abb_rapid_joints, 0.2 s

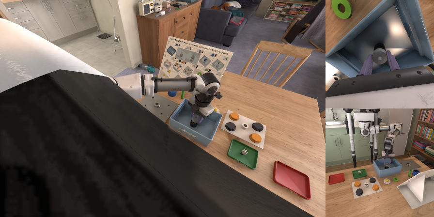R joints -82 98 92 124 -95 -83 -24, 616 135 72, 0 0 -100, -30 -95 0, 38. Torso joints 553. Base. Camera 230 47 589, 49 39 -78, 62 -78 0
MoveAbsJ [-81.9,98.1,92.3,124.3,-95.4,-83.3,-24.3], vmax, fine, tool0;
g_MoveTo 37.7;
Set_torso [553.2];
Set_base [0.0,0.0,0.0];

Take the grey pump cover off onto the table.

MoveAbsJ [-81.7,99.9,90.5,122.4,-98.1,-84.0,-22.6], vmax, fine, tool0;
g_MoveTo 27.8;
